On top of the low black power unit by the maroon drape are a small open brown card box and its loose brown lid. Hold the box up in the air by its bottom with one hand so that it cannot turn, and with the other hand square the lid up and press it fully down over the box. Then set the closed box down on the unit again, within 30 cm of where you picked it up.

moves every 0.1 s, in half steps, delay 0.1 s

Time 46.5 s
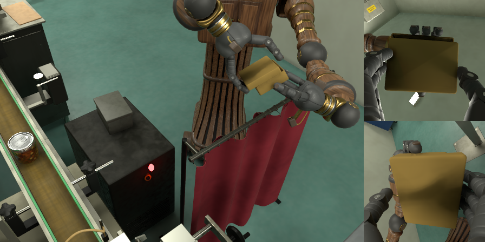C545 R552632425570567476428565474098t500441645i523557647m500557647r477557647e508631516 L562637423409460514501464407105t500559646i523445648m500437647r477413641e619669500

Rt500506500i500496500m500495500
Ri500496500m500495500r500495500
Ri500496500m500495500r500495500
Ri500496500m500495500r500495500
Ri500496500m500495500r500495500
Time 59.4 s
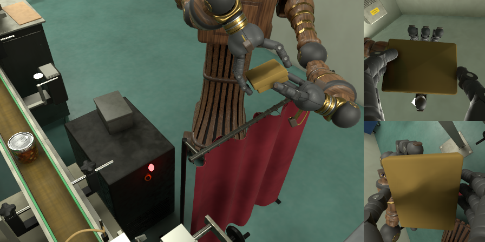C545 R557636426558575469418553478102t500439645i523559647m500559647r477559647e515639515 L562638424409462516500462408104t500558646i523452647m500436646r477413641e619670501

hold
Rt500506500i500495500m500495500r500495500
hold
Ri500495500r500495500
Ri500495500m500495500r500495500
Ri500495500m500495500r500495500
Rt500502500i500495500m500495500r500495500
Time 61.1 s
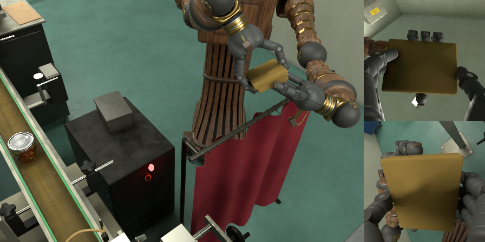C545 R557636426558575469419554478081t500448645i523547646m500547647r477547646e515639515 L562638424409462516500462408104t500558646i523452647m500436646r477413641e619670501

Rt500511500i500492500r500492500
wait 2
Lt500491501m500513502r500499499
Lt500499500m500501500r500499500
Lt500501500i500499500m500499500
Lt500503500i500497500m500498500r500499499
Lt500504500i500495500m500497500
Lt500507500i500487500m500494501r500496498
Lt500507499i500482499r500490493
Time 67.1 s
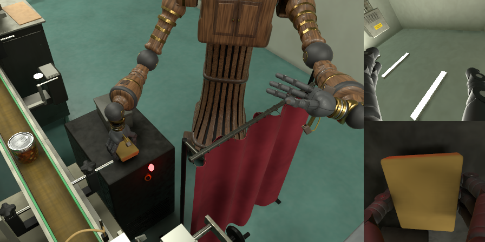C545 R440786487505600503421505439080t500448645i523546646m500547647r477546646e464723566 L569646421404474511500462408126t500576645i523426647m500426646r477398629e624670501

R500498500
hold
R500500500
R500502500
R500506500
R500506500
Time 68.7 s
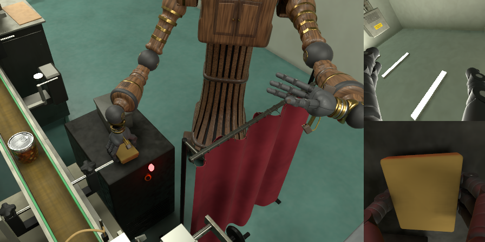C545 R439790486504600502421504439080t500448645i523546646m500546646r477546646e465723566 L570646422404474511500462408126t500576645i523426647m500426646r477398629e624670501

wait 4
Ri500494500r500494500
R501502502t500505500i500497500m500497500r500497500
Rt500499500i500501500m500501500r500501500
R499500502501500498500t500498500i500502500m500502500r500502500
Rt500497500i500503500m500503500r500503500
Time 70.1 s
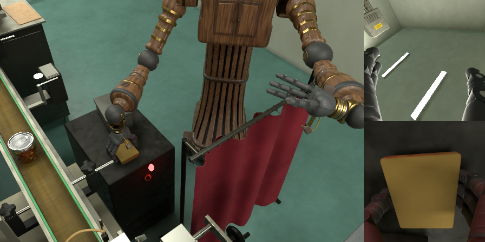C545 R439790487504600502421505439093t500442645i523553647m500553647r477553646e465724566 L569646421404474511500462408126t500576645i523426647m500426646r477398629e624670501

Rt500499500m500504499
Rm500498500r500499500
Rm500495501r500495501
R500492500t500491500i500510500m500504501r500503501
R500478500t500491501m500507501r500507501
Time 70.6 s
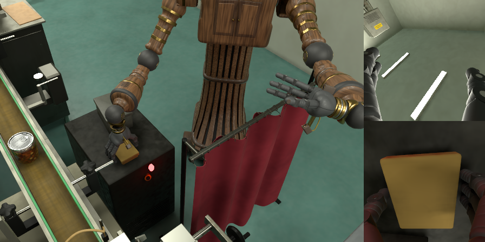C545 R439790487504600502421505439107t500438645i523559647m500563646r477564646e465724566 L569646421404474511500462408126t500576645i523426647m500426646r477398629e624670501

R500448500t500491500i500510500
R500412500i500504500m500503500r500503500
R500398500t500498500
R500404500
R502424501
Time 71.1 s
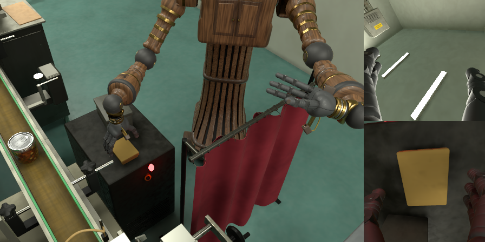C545 R439773487504600502421505439124t500428645i523571647m500570647r477571647e461722567 L569646421404474511500462408126t500576645i523426647m500426646r477398629e624670501

R500442500
R500466500
R500486500
hold
hold
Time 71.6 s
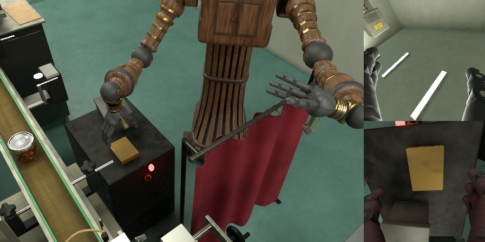C545 R439760487505600502421505439125t500428645i523571647m500570647r477570647e458720566 L569646421404474511500462408126t500576645i523426647m500426646r477398629e624670501

hold
hold
hold
hold
hold
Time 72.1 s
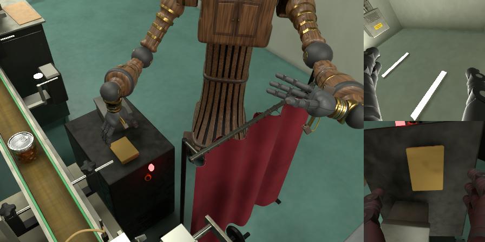C545 R439760486505600502421505439125t500428645i523571647m500570647r477570647e458720566 L569646421404474511500462408126t500576645i523426647m500426646r477398629e624670501

hold
hold
hold
hold
hold
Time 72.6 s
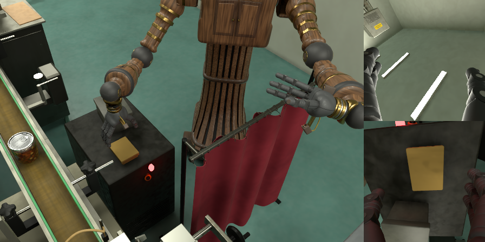C545 R439760486505600502421505439125t500428645i523571647m500570647r477570647e458720566 L569646421404474511500462408126t500576645i523426647m500426646r477398629e624670501

done
